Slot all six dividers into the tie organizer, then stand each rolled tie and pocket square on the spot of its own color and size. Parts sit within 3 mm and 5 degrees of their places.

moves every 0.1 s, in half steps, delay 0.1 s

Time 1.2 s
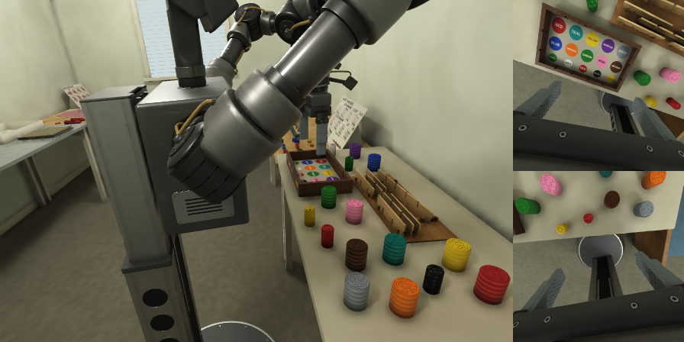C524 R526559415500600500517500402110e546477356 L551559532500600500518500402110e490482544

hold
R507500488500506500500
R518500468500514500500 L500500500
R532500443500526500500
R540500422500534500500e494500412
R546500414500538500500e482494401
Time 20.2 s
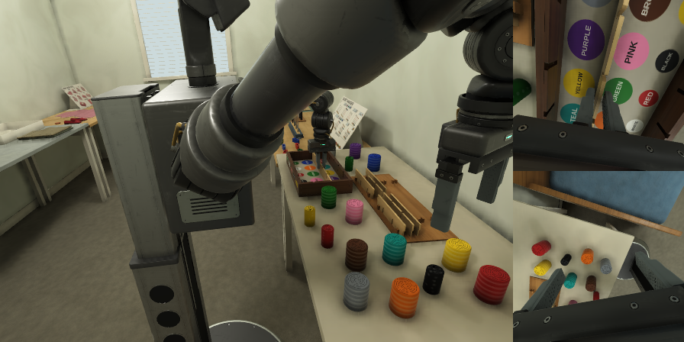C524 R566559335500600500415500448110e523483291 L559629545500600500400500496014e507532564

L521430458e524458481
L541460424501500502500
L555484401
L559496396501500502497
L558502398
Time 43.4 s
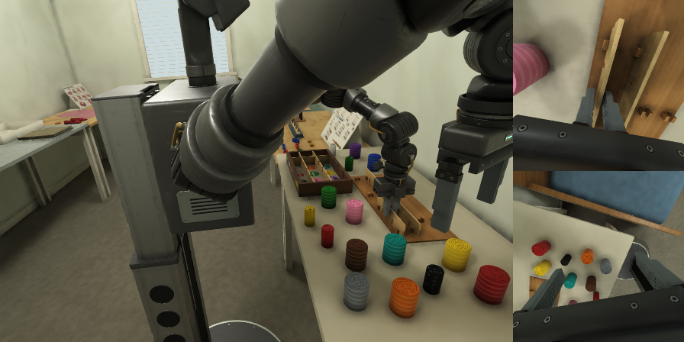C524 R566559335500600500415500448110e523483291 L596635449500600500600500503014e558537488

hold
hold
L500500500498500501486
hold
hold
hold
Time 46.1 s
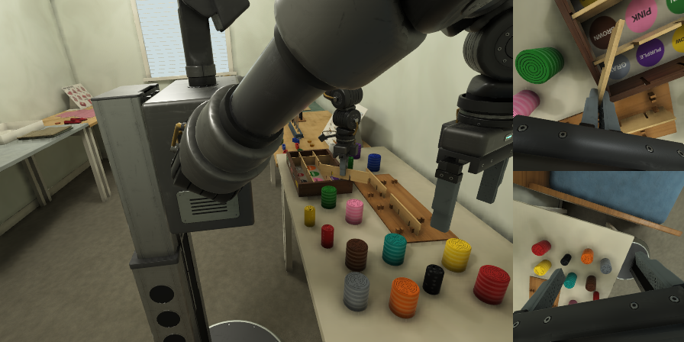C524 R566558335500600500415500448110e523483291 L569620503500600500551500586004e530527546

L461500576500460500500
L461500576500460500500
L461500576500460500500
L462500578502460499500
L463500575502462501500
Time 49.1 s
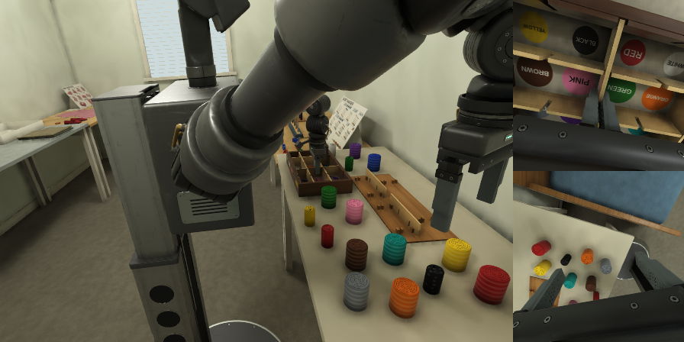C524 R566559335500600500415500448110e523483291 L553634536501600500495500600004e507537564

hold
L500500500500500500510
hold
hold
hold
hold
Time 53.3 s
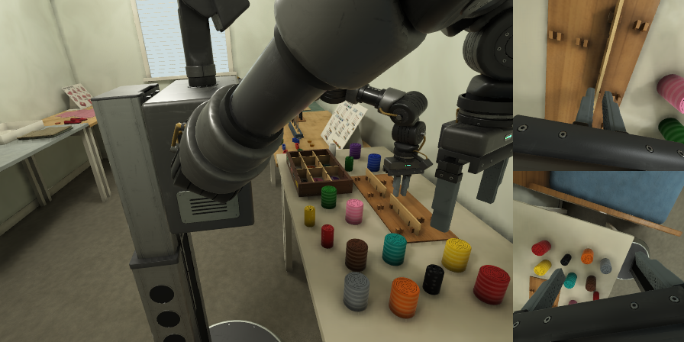C524 R566559335500600500415500448110e523483291 L607623460500600500400500496014e557534490

L500538458502500501500
L502542456
L500542465500500500500
L500536479
L500526492
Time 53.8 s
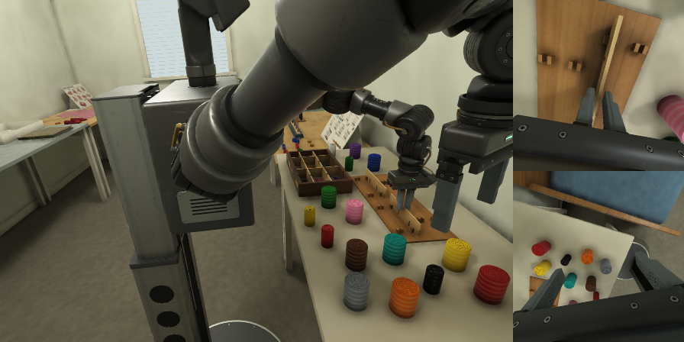C524 R566559335500600500415500448110e523483291 L607633450500600500400500496014e558542480

L499512498
L500504500
hold
L500500500500500500486
hold
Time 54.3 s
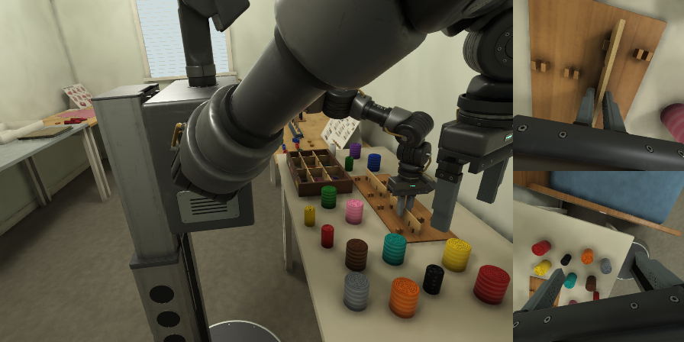C524 R566559335500600500415500448110e523483291 L607635450500600500400500496014e558543479

hold
hold
hold
hold
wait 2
L500476500
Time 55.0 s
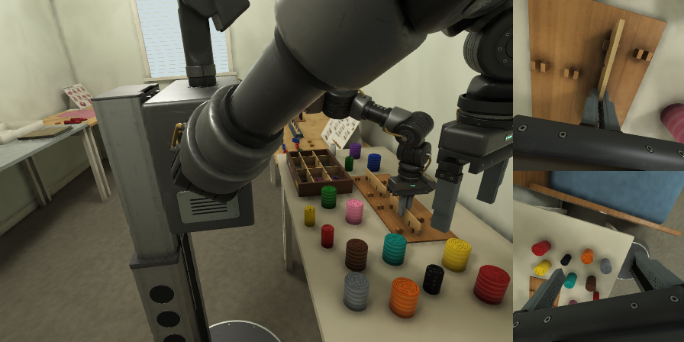C524 R566559335500600500415500448110e523483291 L607635450500600500400500496004e558543479

L498452501
L492428509500504500500
L485420519500510500500
L473432537500522500500
L462458550500534500500
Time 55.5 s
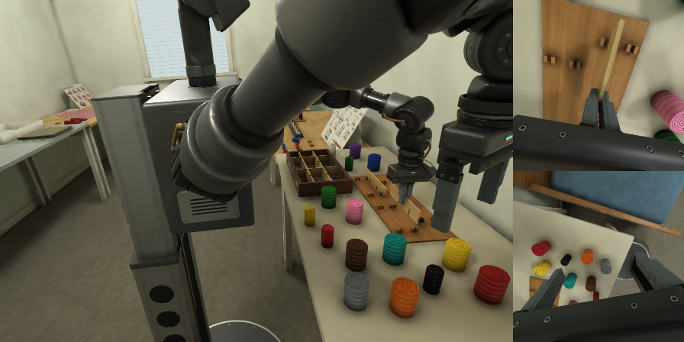C524 R566559335500600500415500448110e523483291 L605621452500600500400500501004e557532488

L454482559500540500500
L453494561501540502500e480472583
L451498562501540502500e478478577
L451500560501540502500e477480571
L453500559500540500500
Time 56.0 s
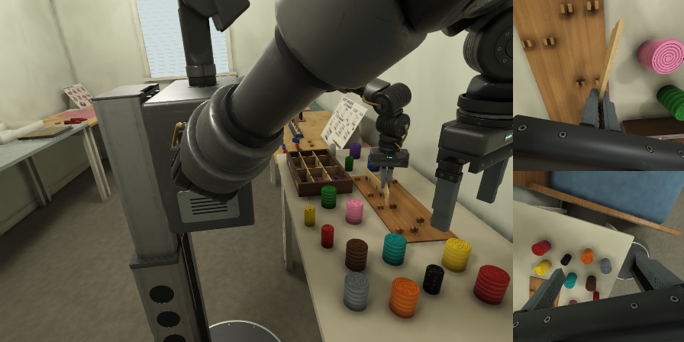C524 R566559335500600500415500448110e523483291 L594617468500600500407500536004e552525509

L453500561500540500500
L453500561500540500500
L451500562501540502500
L451500562501540502500
L453498561500540500500
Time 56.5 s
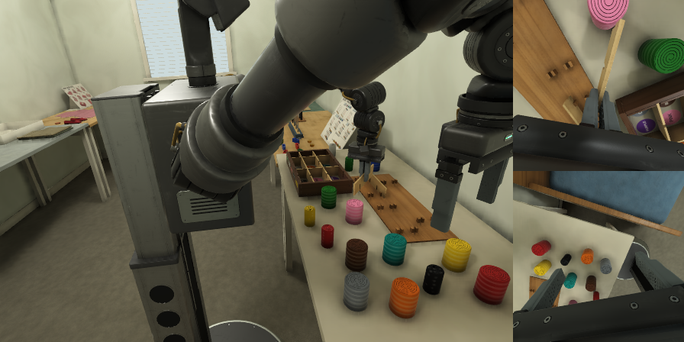C524 R566559335500600500415500448110e523483291 L581617483500600500425500566004e544522527

L453500561500540500500
L451500562501540502500
L453500561501540502500e455488554
L453500561500540500500e453490553
L453500559500538500500e449492554
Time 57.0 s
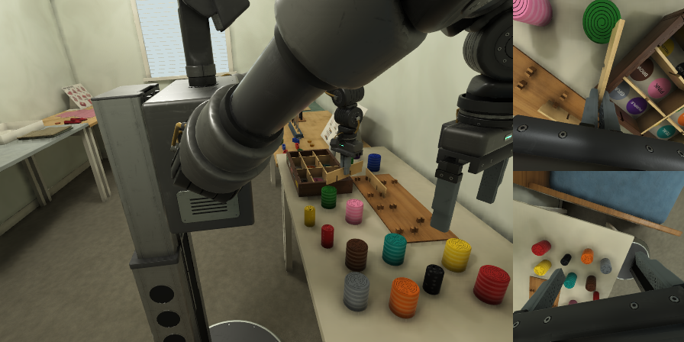C524 R566559335500600500415500448110e523483291 L569617499500600500454500589004e532520542

L451498562500540500500
L451500562501540502500
L454504559501538502500
L461510551500532500500e451526545
L470514540500524500500
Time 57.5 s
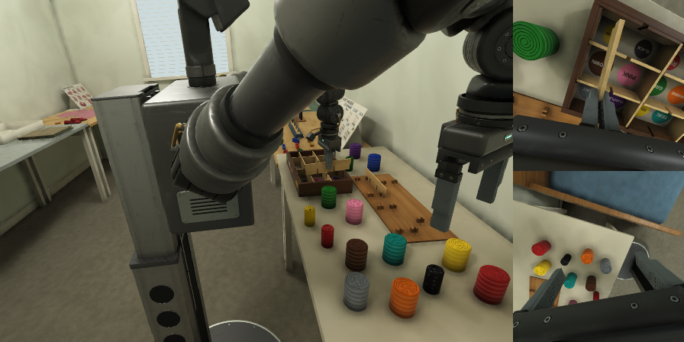C524 R566558335500600500415500448110e523483291 L557618515500600500487500599004e518521555

L482512524500514500500
hold
hold
hold
hold
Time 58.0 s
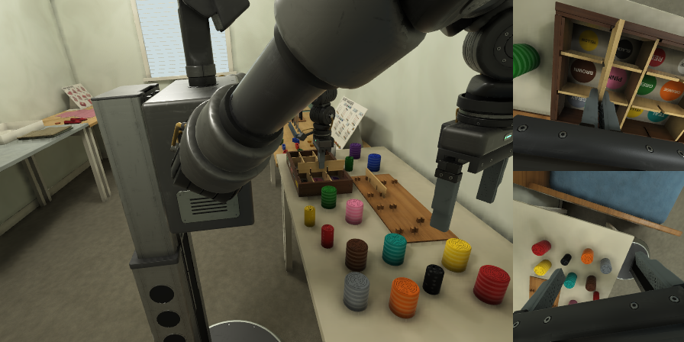C524 R566559335500600500415500448110e523483291 L554620519500600500496500600004e515523558

L500506500501500498500
L500514500501500496500
L500524500501500496500
L500528500499500496500
L500530500499500496500
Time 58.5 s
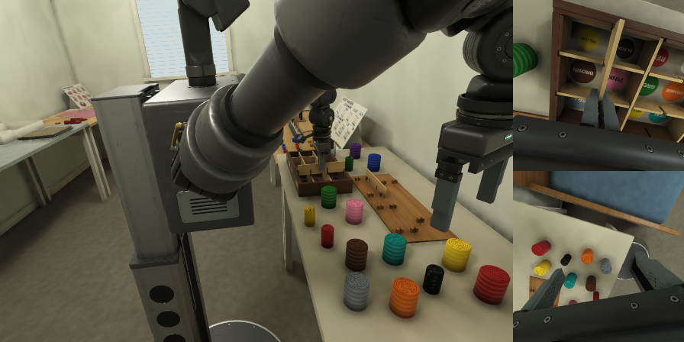C524 R566559335500600500415500448110e523483291 L554623519502600500496500600004e515526558

L500526500e499524504
L500520500e499524504
L500512500e497520505
L498508501e499512502
L496508501e500508500
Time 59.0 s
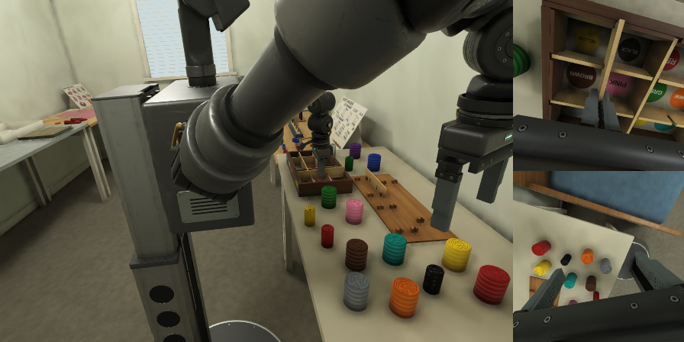C524 R566559335500600500415500448110e523483291 L554629519504600500496500600004e515531559

L496510501
L498512501501500502500
L498516501501500504500
L500518500500500506500
L500518500
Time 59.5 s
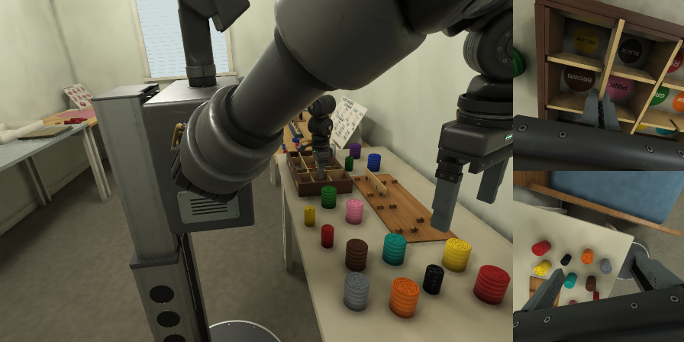C524 R566559335500600500415500448110e523483291 L553632519502600500496500600004e517533558

L502514499
L500506500500500500500
L500502500
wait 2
L500500500
hold
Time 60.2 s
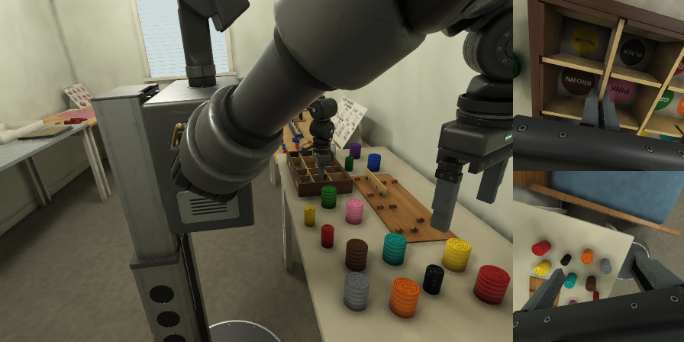C524 R566559335500600500415500448110e523483291 L553634519500600500496500600004e518534557

hold
hold
L500500500500500500510
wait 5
L500494500
L500480500
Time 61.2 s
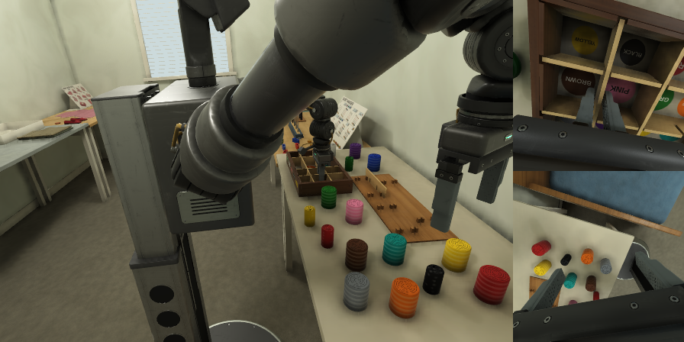C524 R566559335500600500415500448110e523483291 L553634519500600500496500600014e518534558

L500462500
L500442500
L506438498500494500500
L518454499500484500500
L531476499501472502500
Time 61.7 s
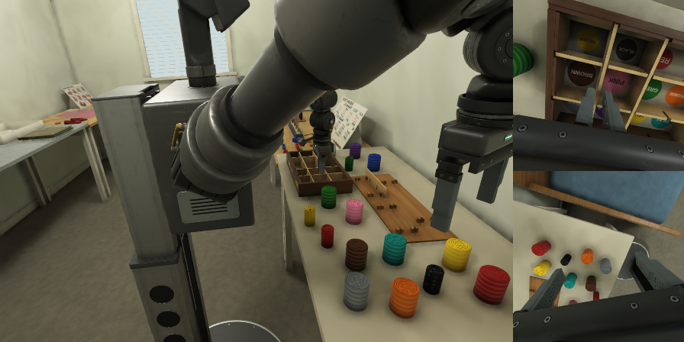C524 R566559335500600500415500448110e523483291 L554622519501600500493500600014e516528558

L541492499501466502500
L545498497500462500500
L543500498500462500500
L542500500500462500500e527496478
L542500500500462500500
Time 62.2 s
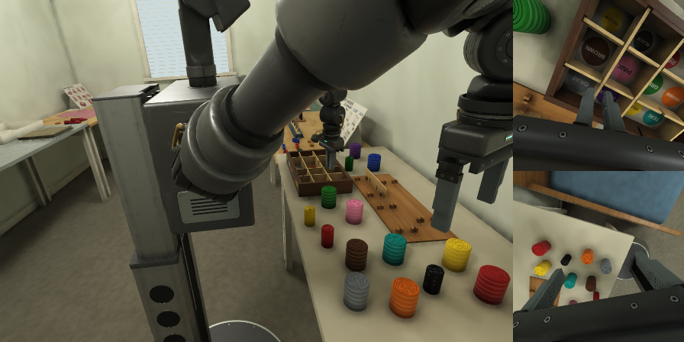C524 R566559335500600500415500448110e523483291 L565620518499600500462500593014e522527553

L544500500501462498500
L543500498500462500500
L545500497500464500500
L544500500500464500500
L544500500502462499500
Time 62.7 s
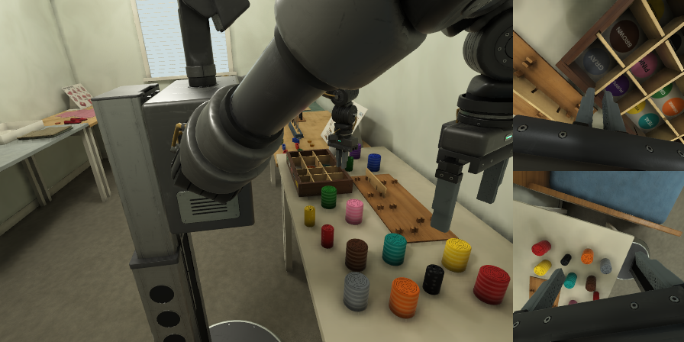C524 R566559335500600500415500448110e523483291 L576621518500600500434500575014e529528547

L544500500502462499500
L543500498499462498500
L543500498499462498500
L544500500500462500500
L544500500500462500500
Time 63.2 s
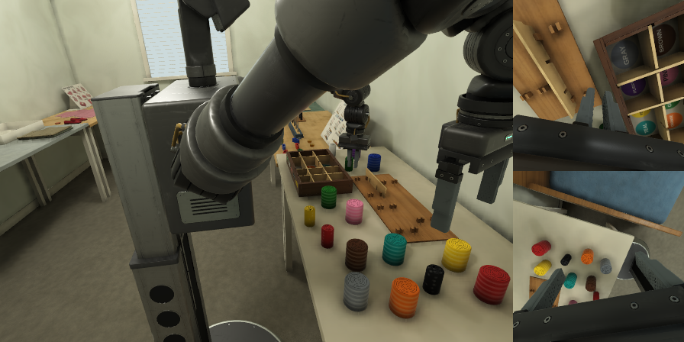C524 R566559335500600500415500448110e523483291 L587621518500600500412500548014e536531540

L543500498500462500500
L543498498502462499500
L543498498502462499500
L543500498500464500500e528504459
L539504499500466500500e526500459
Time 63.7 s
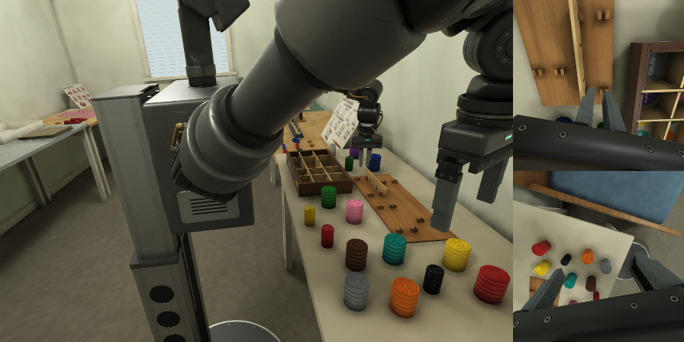C524 R566559335500600500415500448110e523483291 L599620518500600500401500515014e543533530

L534512501499470498500e522504460
L523516500502478499500
L511512501
hold
L498500501499500498500
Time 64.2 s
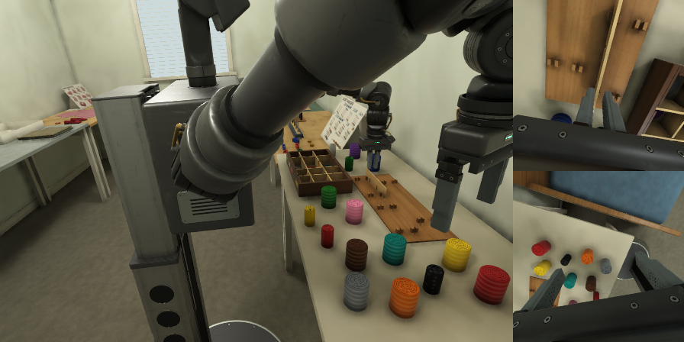C524 R566559335500600500415500448110e523483291 L605623518499600500400499496014e547534524

hold
hold
L502510485
L503524468
L502538458
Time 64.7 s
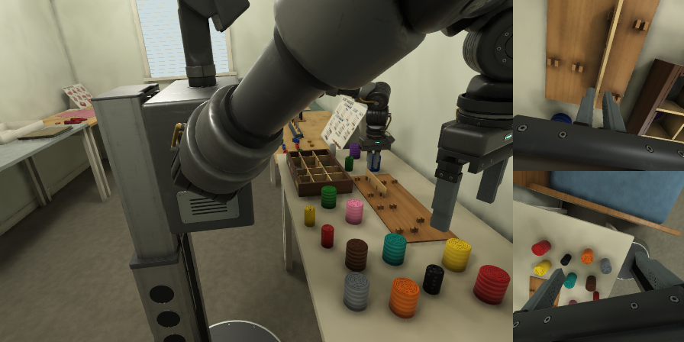C524 R566558335500600500415500448110e523483291 L605624516500600500400500496014e547536523

L502544456
L501542466
L500536477
L500524492
L499514498
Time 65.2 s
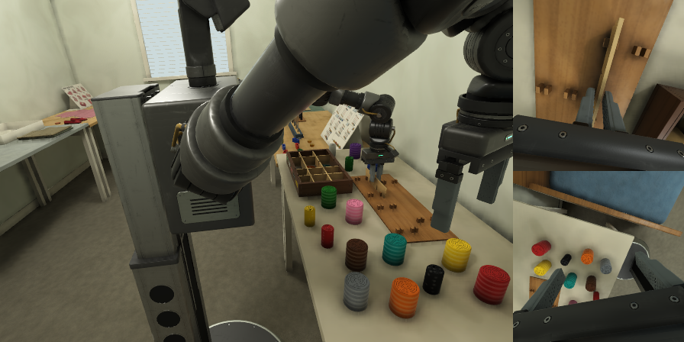C524 R566559335500600500415500448110e523483291 L605634507500600500400500496014e550542519

hold
hold
L500498500500500500486
hold
L500500500
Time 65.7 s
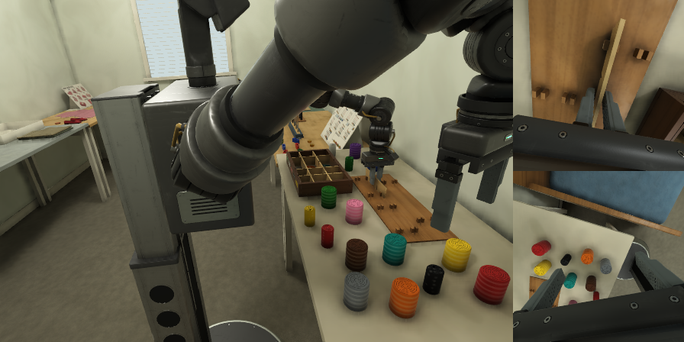C524 R566559335500600500415500448110e523483291 L605635507500600500400500496006e550543519

hold
hold
hold
L500478500
L498454501
L491434507498494501500
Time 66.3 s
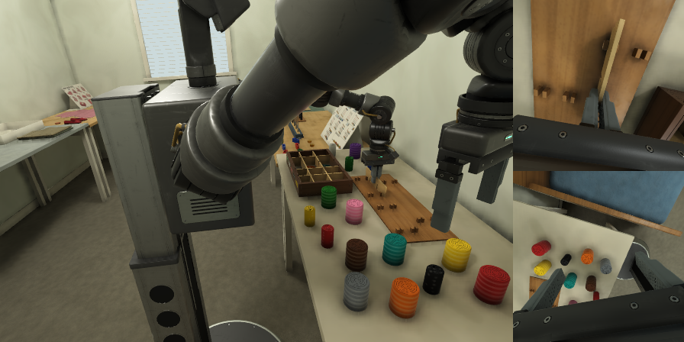C524 R566559335500600500415500448110e523483291 L605631507500600500400500496004e549540520

L482432516499488502500
L470448525500476500500e476458540
L461468532500466500500e469464551
L455486538500462500500e464480556
L455494540498460501500
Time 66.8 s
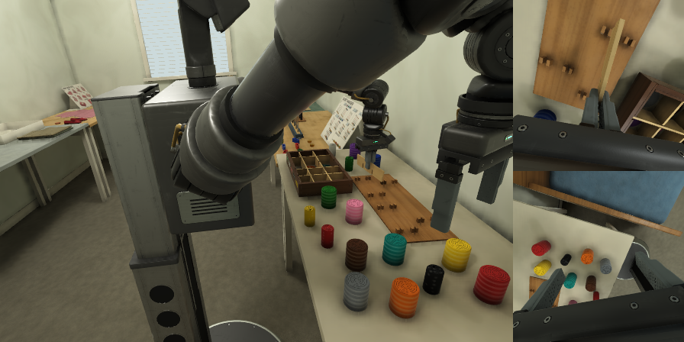C524 R566559335500600500415500448110e523483291 L597620514500600500404500474004e542531531

L455498540500460500500
L453498540501460502500e463486546
L453500539501460502500
L453498539500460500500
L453500539500460500500
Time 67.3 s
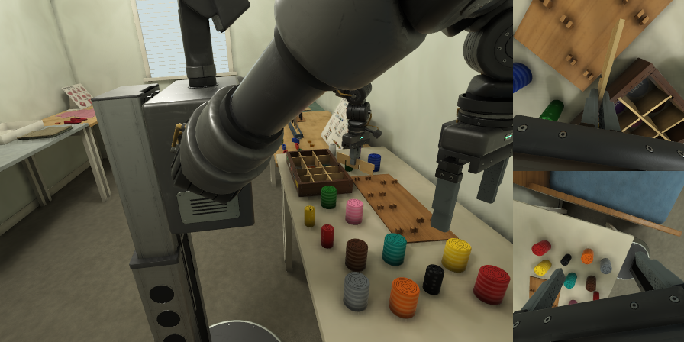C524 R566559335500600500415500448110e523483291 L586620524500600500419500441004e532530544

L453500540498460501500
L454500542498460501500e459488537
L453500540500460500500e458488535
L455498538501462502500e456494535
L453500539501460502500e454504536
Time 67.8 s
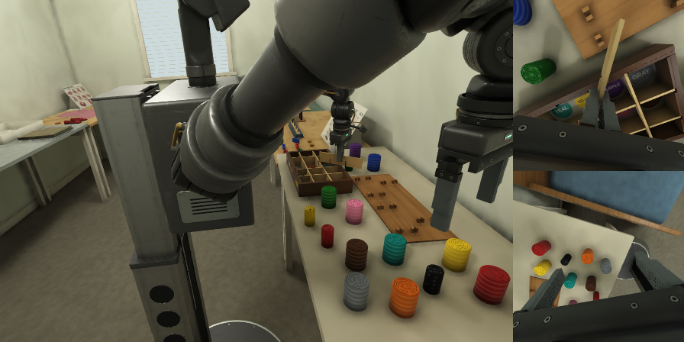C524 R566559335500600500415500448110e523483291 L574620535500600500445500416004e521529555

L453500540500460500500e452504535
L453500540500460500500
L453500540500460500500
L455498538500460500500
L455500538500460500500
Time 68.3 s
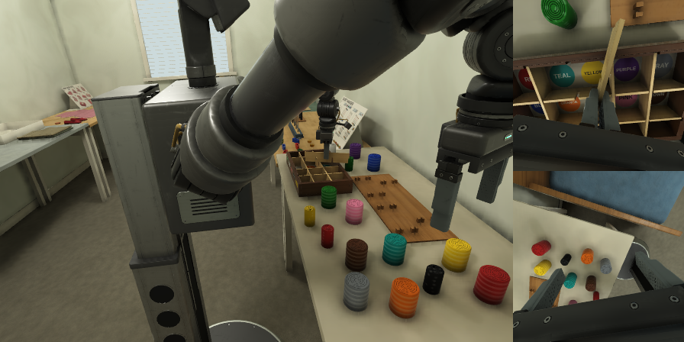C524 R566558335500600500415500448110e523483291 L562620545500600500479500402004e507530563

L455500538500462500500
L457500537501468502500
L463500531501474502500
L478500519
L491500507500494500500
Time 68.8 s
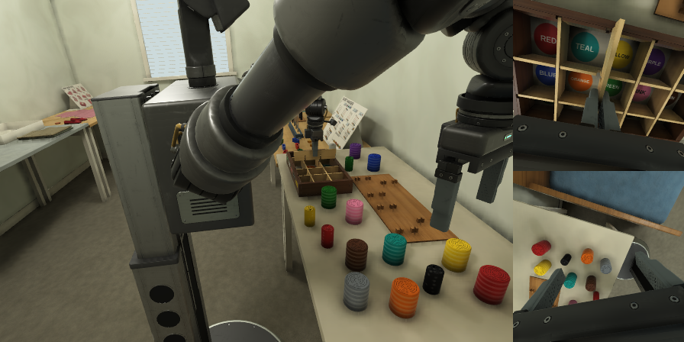C524 R566558335500600500415500448110e523483291 L552620553500600500504500400004e497532568

hold
hold
hold
L500506500501502502500
L500512500501502504500
L500522500499500504500
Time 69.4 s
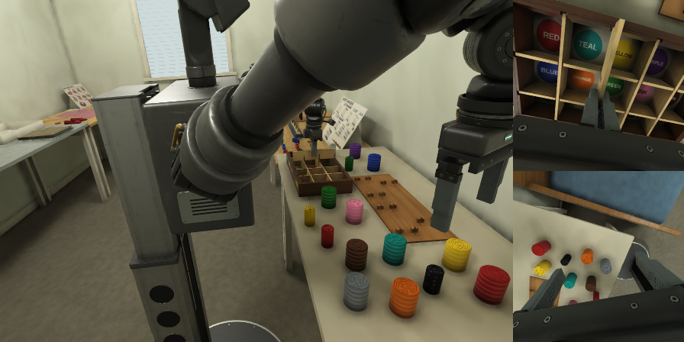C524 R566558335500600500415500448110e523483291 L552620553499600500504500400004e498533568

L500530500499500504500
L498530501
L498526501
L500518500
L500512500
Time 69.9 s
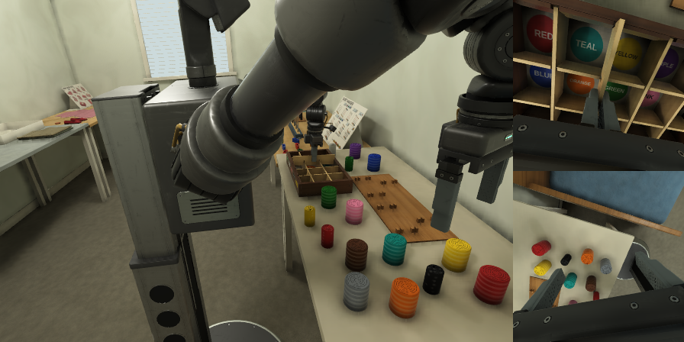C524 R566559335500600500415500448110e523483291 L552627553496600500504500400004e500536567

L504508499
L504508499
L502510499
L502512499499500498500e502496499
L500516500501500496500e496502501
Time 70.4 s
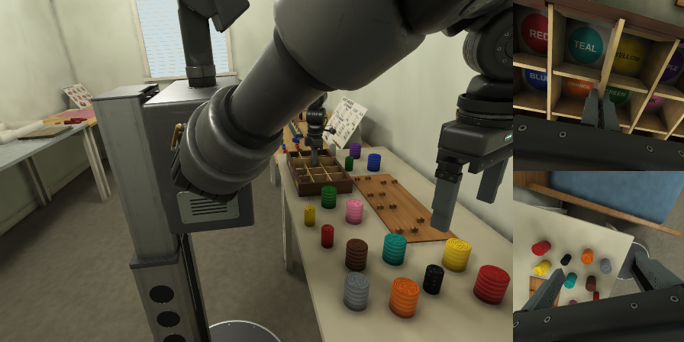C524 R566558335500600500415500448110e523483291 L552630553497600500504500400004e501536567

L500518500e491506507
L500518500501500496500e494512502
L500512500e495504504
L500506500
L500502500
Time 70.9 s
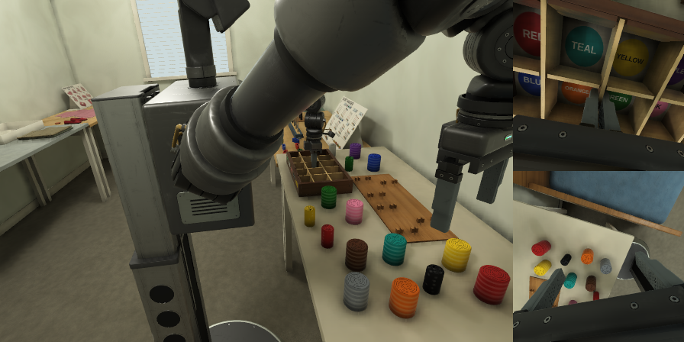C524 R566558335500600500415500448110e523483291 L552634553500600500504500400004e500538568

hold
hold
hold
L500502500500500500510
hold
hold
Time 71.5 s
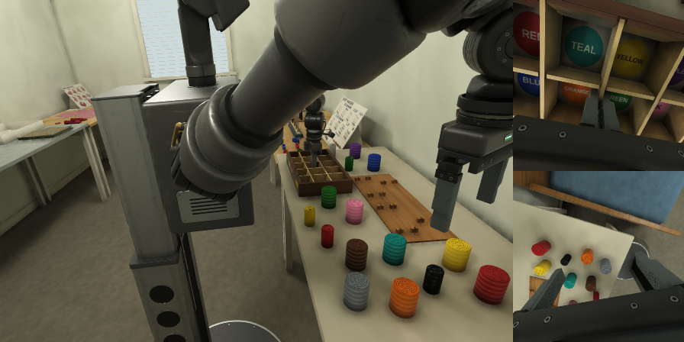C524 R566559335500600500415500448110e523483291 L552634553500600500504500400010e500538567

L500500500
hold
hold
L500490500
L500474500
L500450500
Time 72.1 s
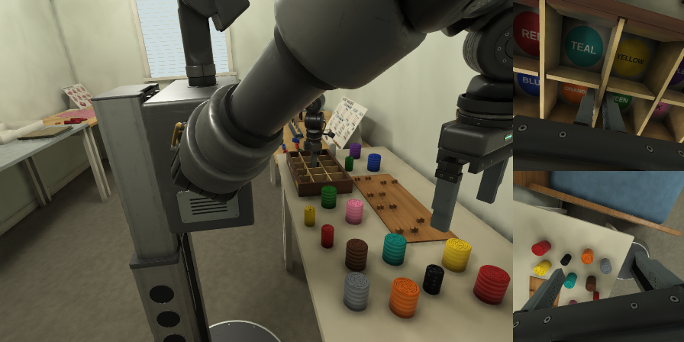C524 R566559335500600500415500448110e523483291 L552633553500600500504500400014e499537568

L499422498
L499424475500508500500
L500454435500524500500
L501482402500536500500e533478484
L502496391498538501500e551472473
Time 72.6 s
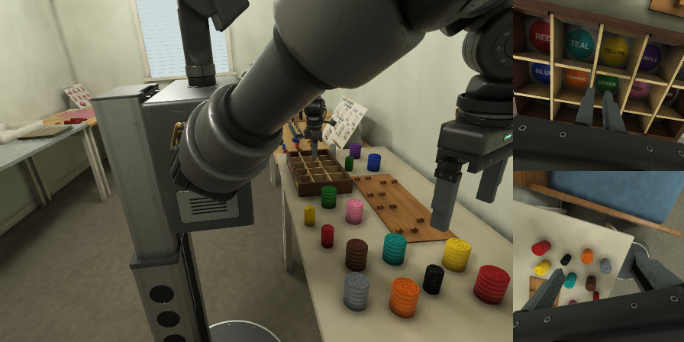C524 R566558335500600500415500448110e523483291 L552618545501600500493500400014e500531567

L502500391498540501540e559474466
L501500389500540500540e564480463
L500500390500540500540e567486458
L500500392498540501540
L502500391498540501532
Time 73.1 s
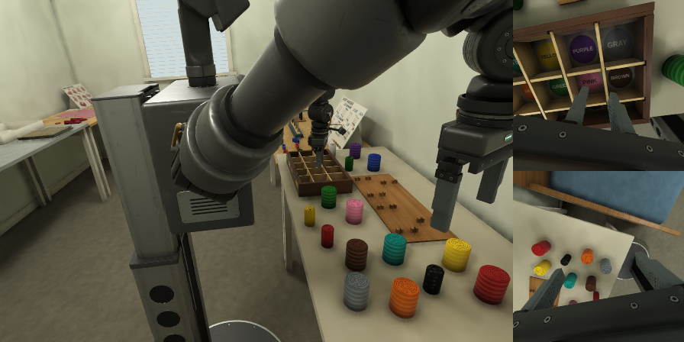C524 R566559335500600500415500448110e523483291 L552618516500600500459501409045e517526557

L501500389498540501500
L501500389500540500500
L500500392500538500500e575490420
L501500402500534500500e565488423
L501498423498526501500
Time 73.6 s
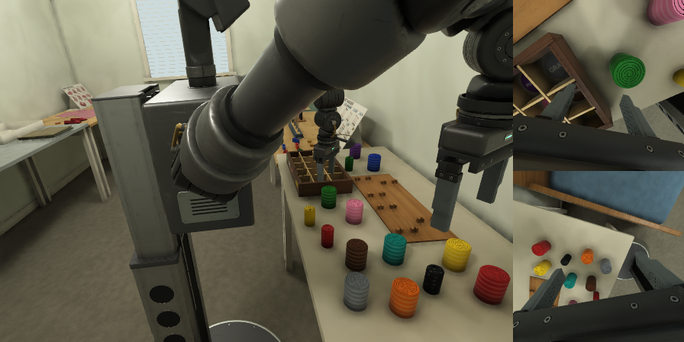C524 R566559335500600500415500448110e523483291 L553618488500600500430500429070e536524538

L498500451498514501500
L498500480
L499500498500502500500
hold
hold
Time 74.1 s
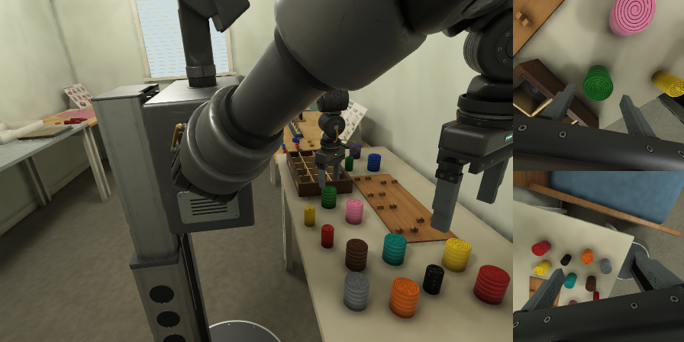C524 R566559335500600500415500448110e523483291 L553618480500600500423500436070e540524533

L500516500
L500534500
L500544500
L501540502
L500528500
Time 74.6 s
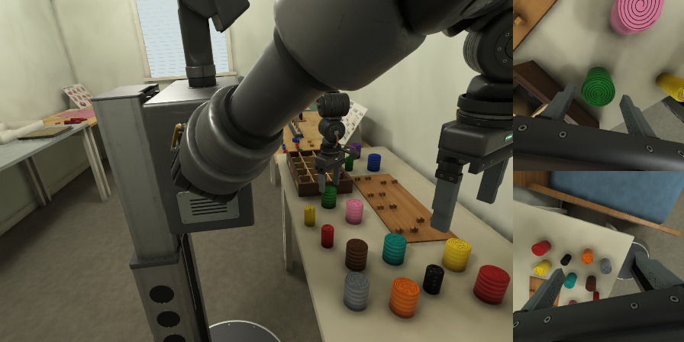C524 R566559335500600500415500448110e523483291 L553625480500600500423500436070e541530533

L498514501
hold
L500500500
hold
L500500500500500500479
L500500500
